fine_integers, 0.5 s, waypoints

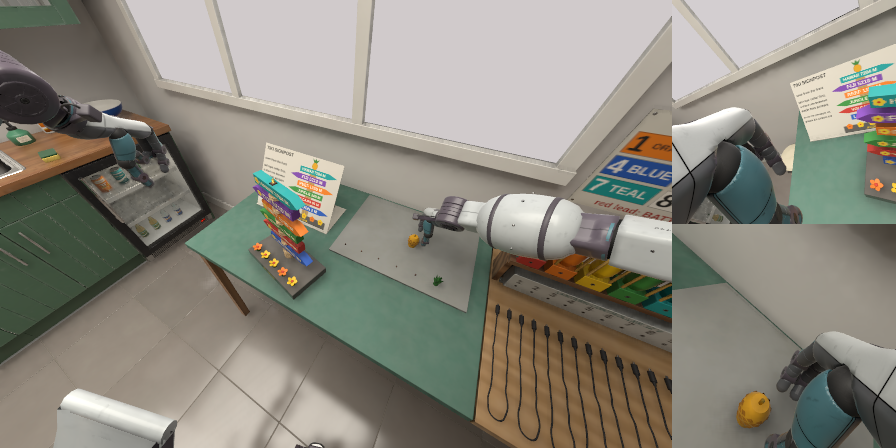R 786 -197 84, -1 1 -100, 100 -5 -1, 54, tips 21 21 153, 34 96 155, 9 95 154. L 509 568 438, 0 0 -100, -99 -17 0, 26, tips 22 -26 153, 22 -90 155, 9 -55 93. Base. Head 12 46. Camera 132 17 751, 68 15 -71, 22 -98 0
78559,-19717,8367,-22667,-21538,13,5407,2139,2097,15294,3350,9555,15460,894,9533,15415,50936,56788,43803,24019,-20222,40,2590,2155,-2616,15291,2218,-9041,15485,864,-5451,9262,0,0,0,2177,7954

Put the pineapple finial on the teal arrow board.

78785,-16401,5595,-22668,-21566,34,5347,2138,2118,15293,3374,9600,15461,894,9495,15415,51024,56802,43814,24013,-20218,45,2568,2198,-2609,15297,2229,-9049,15452,861,-5470,9271,-5,2,1,2166,7953
